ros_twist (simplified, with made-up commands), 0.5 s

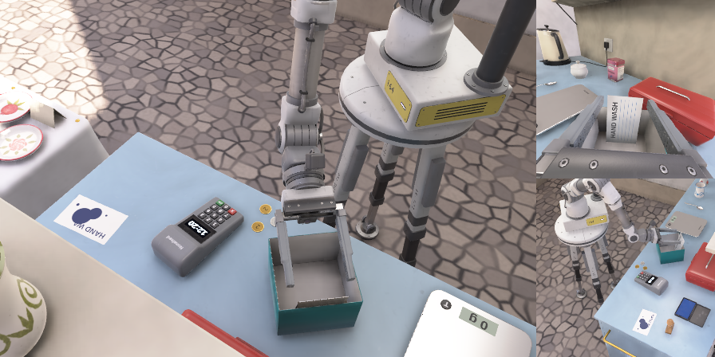R 391 486 986, 11 96 -25, 99 -11 0, 80. Camera 540 786 1593, -15 -63 -76, -97 23 0

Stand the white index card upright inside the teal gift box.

twist: {linear: {x: -0.006, y: -0.062, z: 0.089}, angular: {x: 0.00, y: 0.00, z: 0.00}}
gripper: {position: 0.080}
